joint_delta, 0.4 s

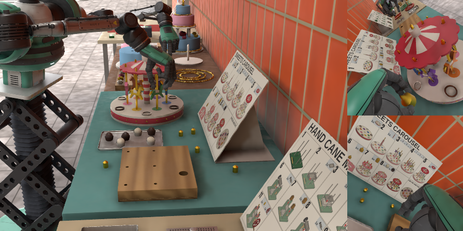R joints 112 54 -103 104 74 -60 45, 570 -176 190, 0 0 -100, 98 19 0, 21, tips 13 20 124, 21 55 126, 7 57 125, -10 40 66, -22 39 59. L joints 49 72 -33 101 104 -76 -44, 473 311 157, 0 1 -100, -43 90 1, 19, tips 15 -30 123, 24 -64 125, 6 -63 125, -10 -42 56, -22 -41 51. Torso joints 258. Base. Camera 858 -1389 573, -19 91 -37, 98 20 -1

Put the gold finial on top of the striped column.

R500500500500500500500499t500500500i500500500m500500500r500500500l500500500 L607423501583471419656485t503477492i497514496m499511496r500499499l501501501
